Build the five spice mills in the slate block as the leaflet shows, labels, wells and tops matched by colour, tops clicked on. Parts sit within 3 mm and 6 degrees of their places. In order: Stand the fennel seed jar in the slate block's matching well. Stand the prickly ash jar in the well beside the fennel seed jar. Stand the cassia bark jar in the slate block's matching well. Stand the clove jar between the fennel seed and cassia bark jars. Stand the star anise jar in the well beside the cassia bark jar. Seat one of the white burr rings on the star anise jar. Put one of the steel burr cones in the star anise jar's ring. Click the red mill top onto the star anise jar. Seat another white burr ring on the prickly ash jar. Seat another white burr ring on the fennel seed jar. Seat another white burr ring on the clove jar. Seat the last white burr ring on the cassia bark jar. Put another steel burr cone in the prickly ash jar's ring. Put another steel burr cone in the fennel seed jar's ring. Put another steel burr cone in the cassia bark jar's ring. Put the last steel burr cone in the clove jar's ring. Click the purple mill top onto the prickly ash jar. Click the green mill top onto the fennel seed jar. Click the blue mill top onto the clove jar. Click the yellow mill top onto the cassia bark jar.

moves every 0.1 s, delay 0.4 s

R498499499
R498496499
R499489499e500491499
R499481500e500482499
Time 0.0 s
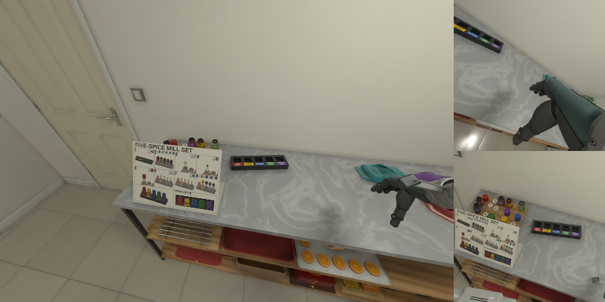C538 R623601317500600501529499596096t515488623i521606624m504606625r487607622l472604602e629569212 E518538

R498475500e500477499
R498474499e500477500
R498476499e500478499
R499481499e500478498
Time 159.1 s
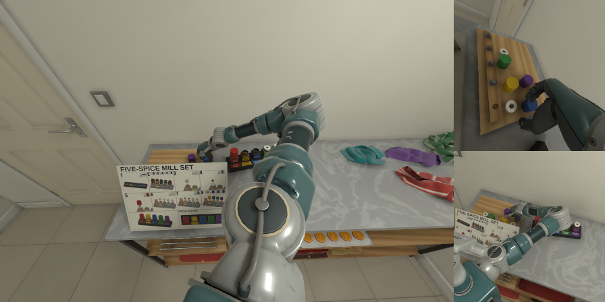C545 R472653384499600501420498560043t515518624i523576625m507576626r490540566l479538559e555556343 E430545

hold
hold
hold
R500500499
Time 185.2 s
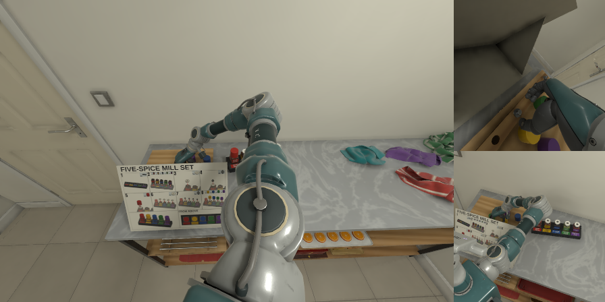C545 R450656371500600500406500466045t515517625i524577626m506577625r490540566l478539559e530560351 E430545

Rt501504499i500497499m500498499
Rt500502500m500498500
hold
hold
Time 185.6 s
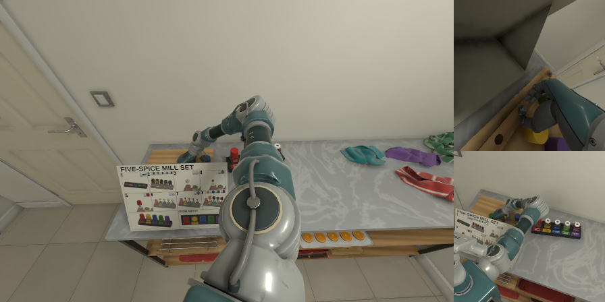C545 R451665372500600499406500466029t515525625i524567626m506569625r490540566l478539559e526564351 E430545

hold
R501499499
hold
R501498498
R501498498
hold
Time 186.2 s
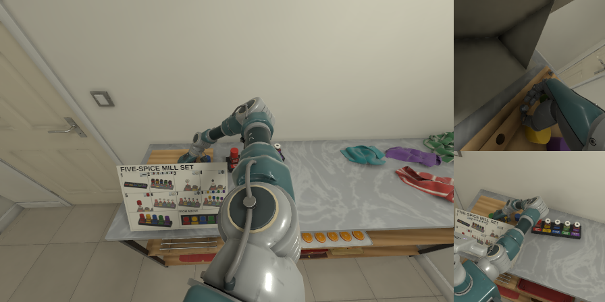C545 R451665372500600500406500466025t515527625i524566625m506567625r490540566l478539559e526564351 E430545

hold
R501500499t500506500i500497501m500495500
hold
Rt500506500i500495500m500495500
Rt500506500i500493500m500495500
R501499498t500505500i500494500m500495500
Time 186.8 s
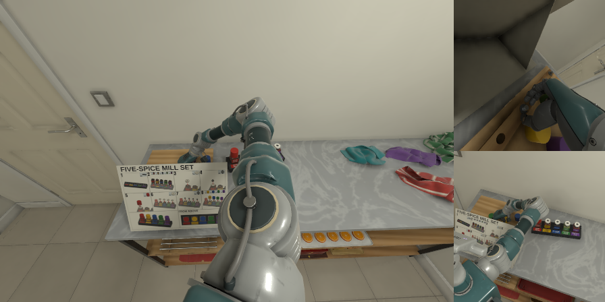C545 R451665372500600500406500466023t515528625i524566625m506566625r490540566l478539559e526564351 E430545

Rt500506500i500494500m500494500
Rt500506500i500495500m500494500
Rt500501499i499498499m500494499
Rt501507497i499495498m500498498
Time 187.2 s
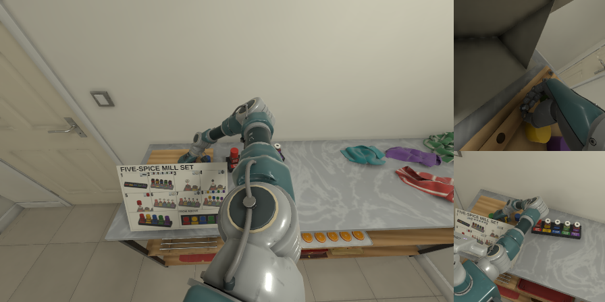C545 R451665372500600499406500466008t515536625i524559626m506559626r490540566l478539559e526564351 E430545

Rt501512495i498494497m500497497r500500498l501500498
Rt501513496i499494498m500498498r500500497
Rt501511497r500500497l501501497
Rm500496498r500500497
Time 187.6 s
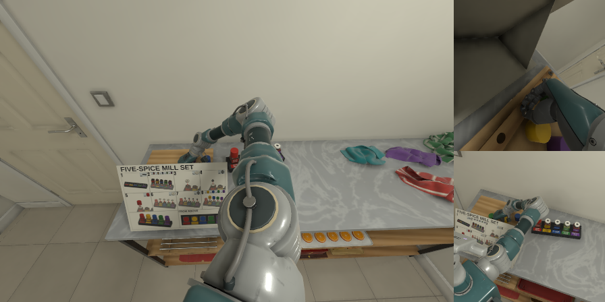C545 R451665372500600499406500466005t515536625i524557626m506555626r490540566l478539559e526564351 E430545

Ri498493498r500500497l500500498
Ri498492497r500500497l500500498
Rr500500497l500500498
R500498499r500500497l500501498
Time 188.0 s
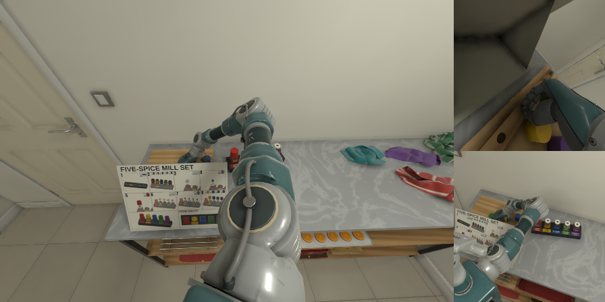C545 R451665372500600499406500466003t515538624i525557626m506556625r490540563l479540556e526564351 E430545

R500497498t502511496l500501498
R500497498r499501498l500501498
R501497498
R501497499t502512496m499495498r500501499l500501499
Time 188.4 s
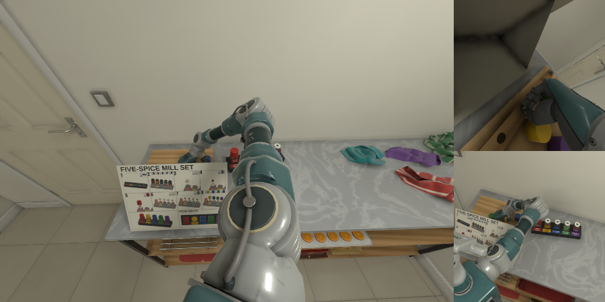C545 R451665372500600499406500466003t515538625i525557626m507556625r491540559l479540553e526564351 E430545

R501495499r500502499
R500494499
R500488498i498492497
R501480498
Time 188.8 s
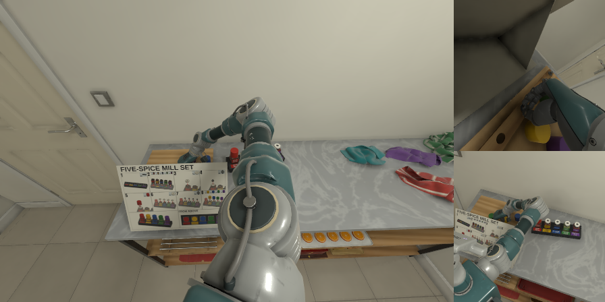C545 R451665372500600499406500466003t515538624i525557626m507556625r490540557l478541552e527564351 E430545

R504471499t502513495i498491497r500501499
R508466501
R516467504500503500500
R525475506501509500500t502512496i497490496
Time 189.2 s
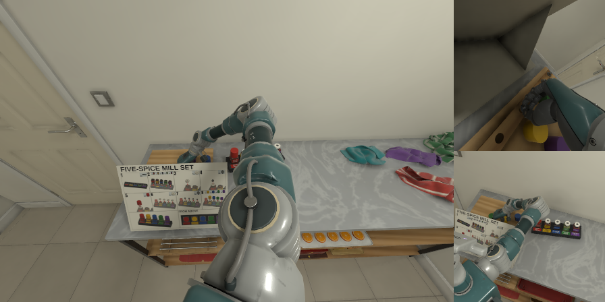C545 R451660372500600500406500466002t515538624i525557626m506554625r490542556l478542551e529562351 E430545

R535480509501514500500
R544481512500516499500
R549481514500517500500
R551481515500517500500
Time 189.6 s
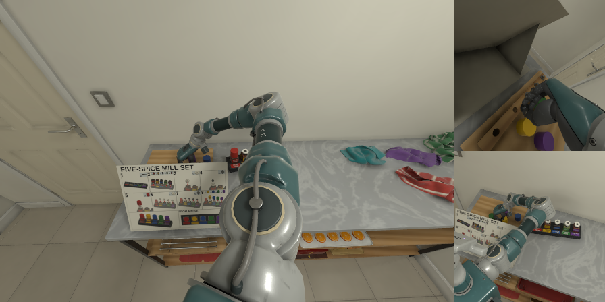C545 R456648374500600500405500469001t515540624i525557626m506554624r490543556l478542551e541558348 E430545

R551482515501516500500
R551485514501515500500
R550488515500515500500
R550491515500515499500
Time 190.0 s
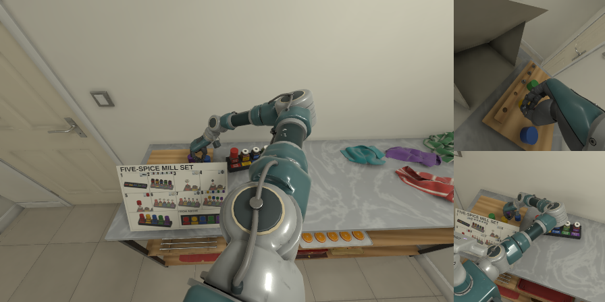C545 R477639381499600501400499496001t515539624i525557626m506554624r490543556l478542551e559552341 E430545

R550493515500515499500
R548494514501517500500
R547496514501519500500
R547498514501519500500
